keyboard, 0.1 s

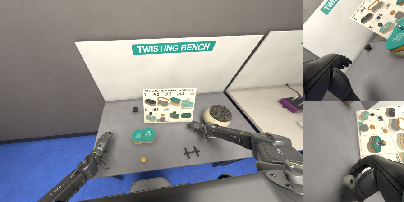R 339 781 377, 17 95 25, -83 0 56, 38, tips 13 15 104, 20 66 105, 6 64 105, -8 34 55, -18 33 50. L -276 675 231, -8 91 41, -16 39 -90, 81, tips 12 18 100, 18 -96 101, 3 -96 101, -10 -98 98, -23 -92 83. Base. Head -7 49. Camera 795, 0 75 66, 100 0 0

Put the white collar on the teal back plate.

R> x8 thumb 0 1 0 middle 0 -2 0
